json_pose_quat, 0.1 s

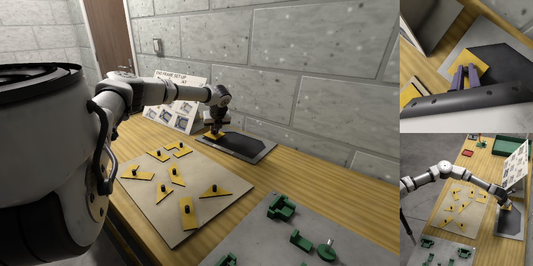R 879 355 46, 29 39 -87, 80 -61 0, 12. Base. Camera 251 -205 472, 61 64 -46, 71 -70 -3
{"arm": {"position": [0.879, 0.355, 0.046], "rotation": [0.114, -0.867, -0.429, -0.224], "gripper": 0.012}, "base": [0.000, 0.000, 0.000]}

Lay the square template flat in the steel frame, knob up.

{"arm": {"position": [0.879, 0.356, 0.043], "gripper": 0.000}}
